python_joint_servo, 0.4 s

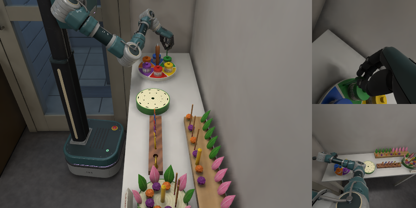R joints 50 0 -74 95 8 -96 67, 494 177 116, 9 -7 -99, 99 13 8, 0, tips 15 39 124, 24 56 125, 6 52 125, -10 43 56, -22 42 51. Torso joints 747. Base. Camera 560 -1229 841, -7 76 -64, 99 10 2
arm.servo_j([0.869, 0.004, -1.300, 1.662, 0.143, -1.669, 1.168])
arm.gripper.move(0.000)
arm.move_thumb(0.015, 0.039, 0.124)
arm.move_index(0.024, 0.056, 0.125)
arm.move_middle(0.006, 0.052, 0.125)
arm.move_ring(-0.010, 0.043, 0.056)
arm.move_little(-0.022, 0.042, 0.051)
torso.move(0.747)
base.move(0.000, 0.000, 0.000)

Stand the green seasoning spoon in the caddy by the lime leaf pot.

arm.gripper.move(0.008)
arm.move_thumb(0.015, 0.034, 0.124)
arm.move_index(0.024, 0.061, 0.125)
arm.move_middle(0.005, 0.057, 0.125)
arm.move_ring(-0.011, 0.043, 0.056)
